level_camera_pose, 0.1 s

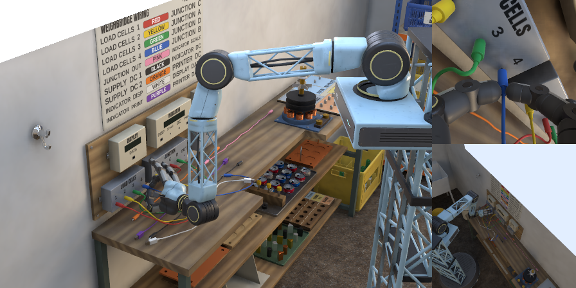R -225 1150 1923, -69 12 72, 34 -82 46, 4, tips 0 -15 160, 30 92 177, 0 12 162, -30 92 177. Base. Camera 2041, 0 45 89, 100 -1 0
R444787731431512572534418546004t500500500i500500500m500500500r500500500 B500500500

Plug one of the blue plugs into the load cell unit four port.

R443787731432512572534418546000t500513492i500502499m500481488r500501500
